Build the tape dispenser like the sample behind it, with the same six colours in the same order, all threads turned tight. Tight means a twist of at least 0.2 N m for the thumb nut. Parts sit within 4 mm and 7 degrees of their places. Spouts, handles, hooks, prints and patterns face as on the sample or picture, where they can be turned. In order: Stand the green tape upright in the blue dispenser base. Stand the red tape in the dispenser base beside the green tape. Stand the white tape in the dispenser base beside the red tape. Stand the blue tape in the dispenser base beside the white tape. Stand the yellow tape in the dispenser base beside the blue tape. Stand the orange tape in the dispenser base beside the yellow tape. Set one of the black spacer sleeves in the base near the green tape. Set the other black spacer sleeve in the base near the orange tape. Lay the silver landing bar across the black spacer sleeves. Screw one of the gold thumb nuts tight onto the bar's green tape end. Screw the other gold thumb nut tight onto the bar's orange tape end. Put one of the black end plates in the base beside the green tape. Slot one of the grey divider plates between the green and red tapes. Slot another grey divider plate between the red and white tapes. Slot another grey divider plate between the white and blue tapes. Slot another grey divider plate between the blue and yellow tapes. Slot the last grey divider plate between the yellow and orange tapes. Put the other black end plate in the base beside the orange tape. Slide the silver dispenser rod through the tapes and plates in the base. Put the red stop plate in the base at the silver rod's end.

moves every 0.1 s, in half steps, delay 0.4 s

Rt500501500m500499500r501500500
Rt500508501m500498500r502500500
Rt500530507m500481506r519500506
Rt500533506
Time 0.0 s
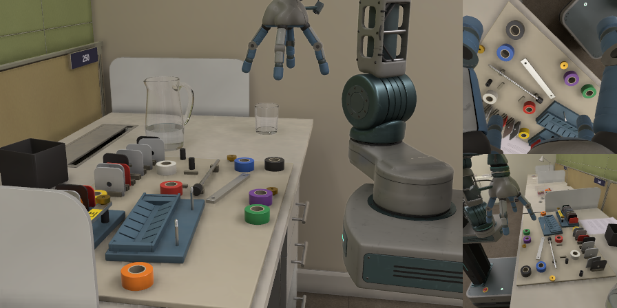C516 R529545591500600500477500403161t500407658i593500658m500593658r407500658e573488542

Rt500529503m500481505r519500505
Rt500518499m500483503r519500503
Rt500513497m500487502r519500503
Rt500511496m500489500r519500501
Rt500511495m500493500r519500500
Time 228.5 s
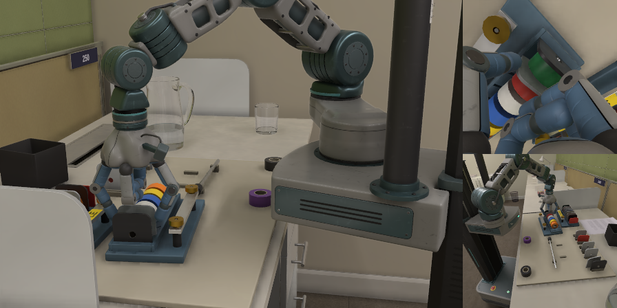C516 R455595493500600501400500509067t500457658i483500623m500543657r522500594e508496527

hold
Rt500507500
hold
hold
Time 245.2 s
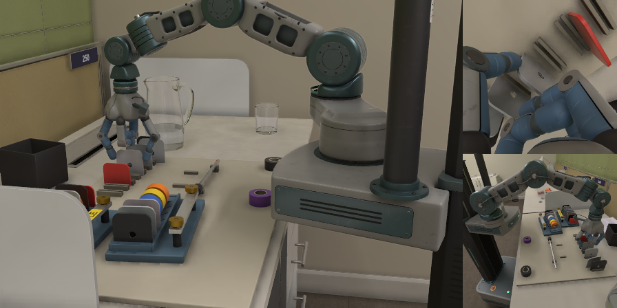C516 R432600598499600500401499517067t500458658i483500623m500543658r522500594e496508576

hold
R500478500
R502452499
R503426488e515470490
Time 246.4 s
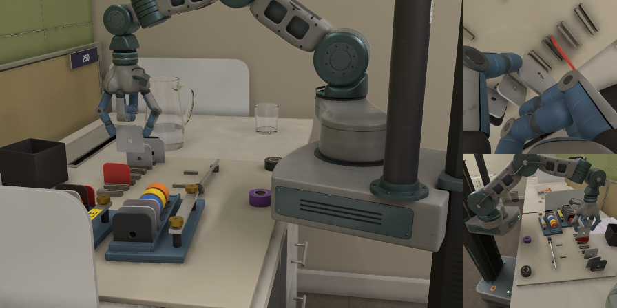C516 R436581585499600500401499516065t500459657i483500623m500542658r522500594e503497570

R527500399
R526500398500496500500
R527500399e520488458
R529500398499496498500e517492461
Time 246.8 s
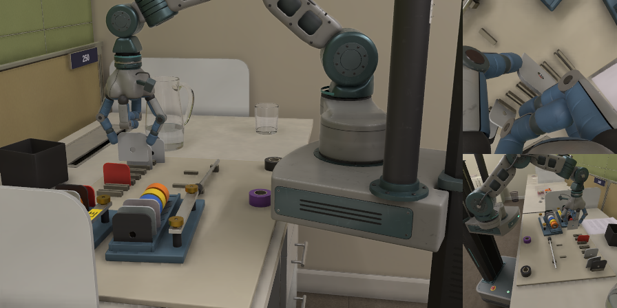C516 R442580563499600501401499514065t500459657i483500623m500542658r522500594e509491560

R527500399e513494462
R526500400498498501500e510492461
R527500402498496501500e509494463
R525498409e505498465
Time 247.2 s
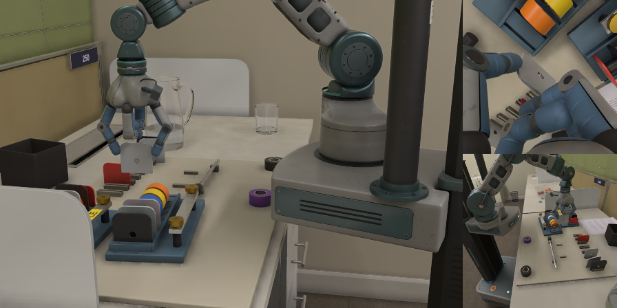C516 R448580542499600501401499512065t500459657i483500623m500542658r522500594e514487551

R522500421
R515500445
R509500467500498500500
R503500485
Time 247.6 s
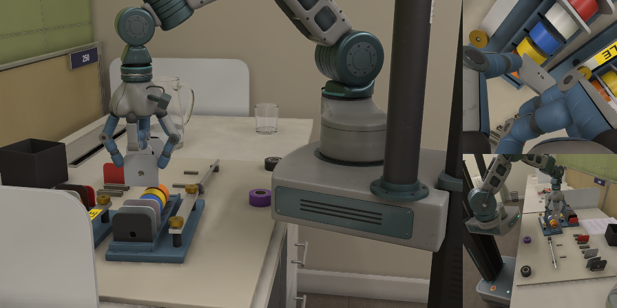C516 R453580521499600500400499509065t500459657i483500623m500542658r522500594e516486542

hold
R500500500499500498500
hold
hold
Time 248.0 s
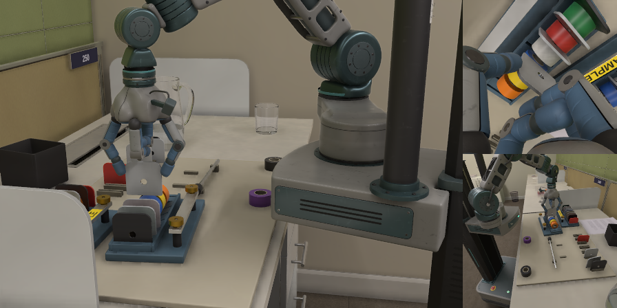C516 R456580510499600501400499509065t500459657i483500623m500542658r522500594e517485537

R501504502
R501510502
R501518502
R502526499
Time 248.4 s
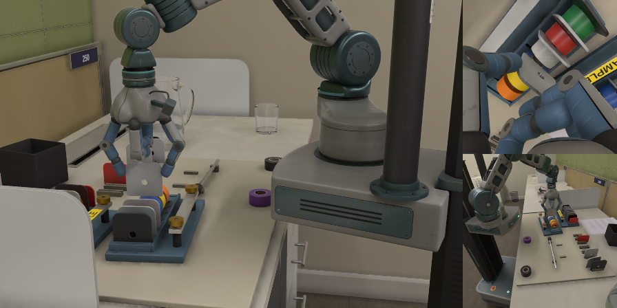C516 R456580510500600500400500509065t500459657i483500623m500542658r522500594e516485537

R500534500
R500540500
R500532500
R500518500
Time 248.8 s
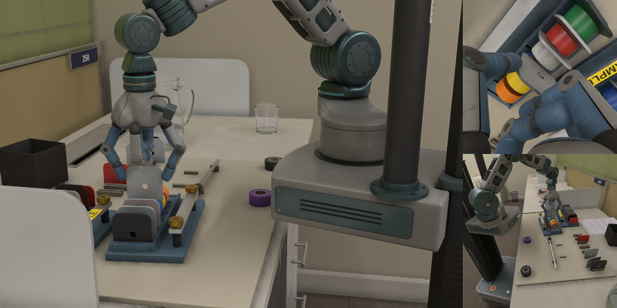C516 R456583510500600500400500509065t500459657i483500623m500542658r522500594e516486537

hold
R500502500
hold
hold
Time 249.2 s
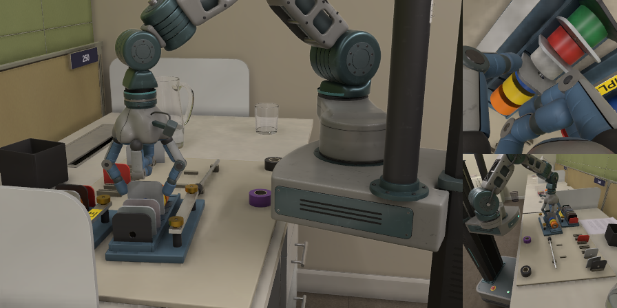C516 R456590510500600500400500508065t500459657i483500623m500542658r522500594e514489536

R500500500
R500502500501500502500
R500504500
R500504500
R500506500
R500510500
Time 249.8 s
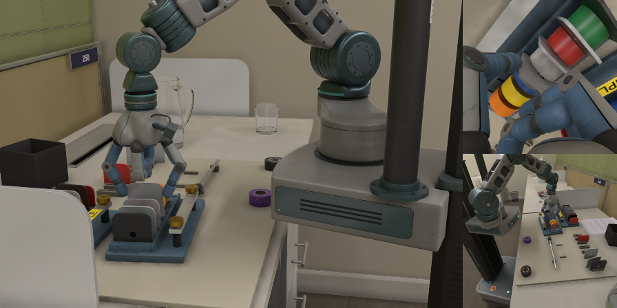C516 R456591510499600500400499509065t500459657i483500623m500542658r522500594e513489536

R500512500
R500512500
R500512500
R500510500
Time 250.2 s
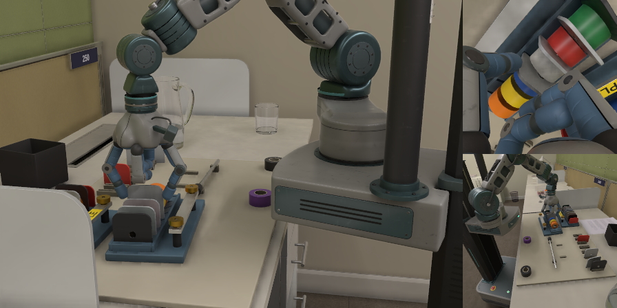C516 R456592510499600501400499509065t500459657i483500623m500542658r522500594e513489535

R500506500
hold
hold
R500500500t500493500m500507500
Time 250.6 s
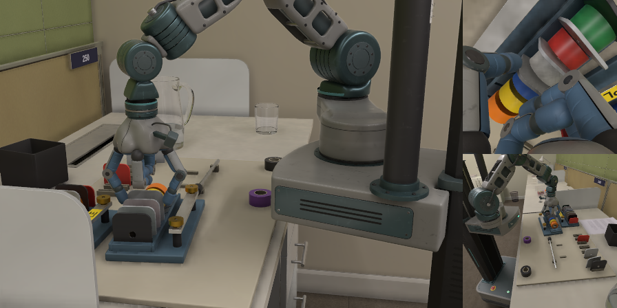C516 R456595510499600501400499509065t500459657i483500623m500542658r522500594e512490535

Rt500488500m500513500
Rt500484500
Rt500494500m500507500
Rt500502500m500499500
Rt500506500m500496500
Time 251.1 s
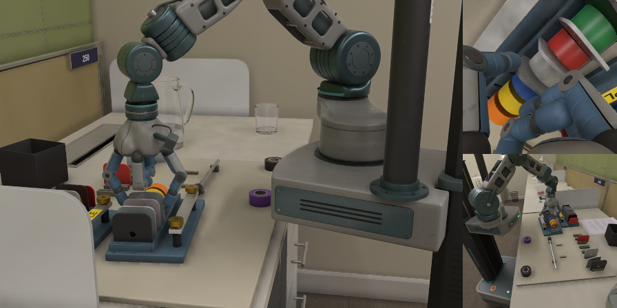C516 R456595510499600501400499508071t500455657i483500623m500545658r522500594e512491535

hold
hold
hold
hold
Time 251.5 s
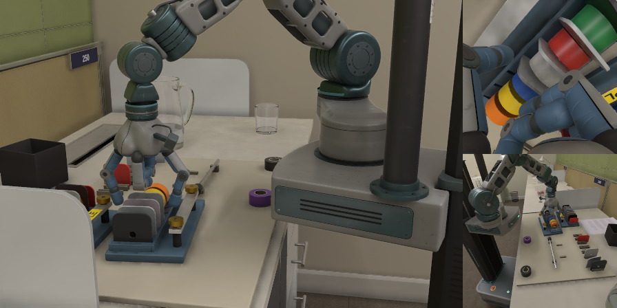C516 R456595510499600501400499509087t500447657i483500623m500553658r522500594e512491535

R497466515
R492440535e524480524
R488454566500502500500
R484486589499504498500
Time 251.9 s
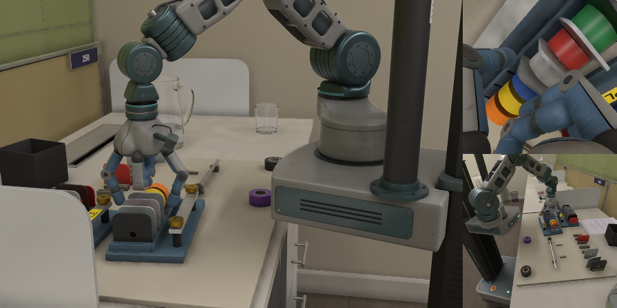C516 R456595510499600501400499509081t500450657i483500623m500550658r522500594e512491535

R478502601
R480504603500502500500
R481504602500504500500
R478504601
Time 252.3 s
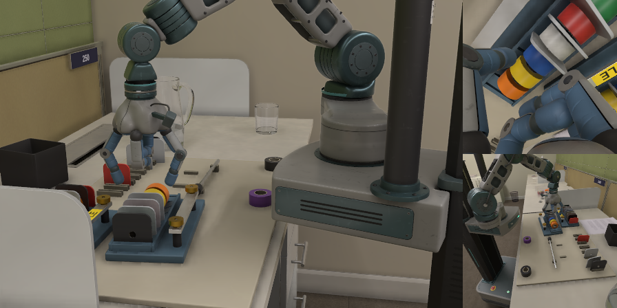C516 R454587520499600500400499509081t500450657i483500623m500550658r522500594e515488539

R478504601502504499500
R480504603e494518541
R478504601501502502500
R481504602501504502500
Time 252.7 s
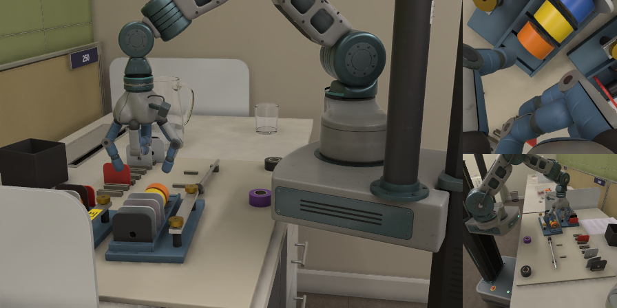C516 R450588541499600499401499512081t500450657i483500623m500550658r522500594e514488548

R480504600
R480504600500504500500
R480504603
R478504601
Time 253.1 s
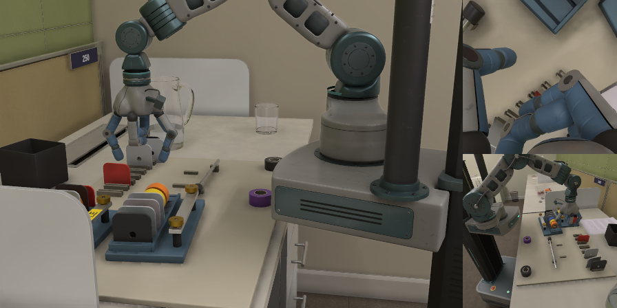C516 R446589563499600500401499513081t500450657i483500623m500550658r522500594e511492558

R478504601503502500500
R482504599503504500500e478536543
R482504591
R485502578500504500500
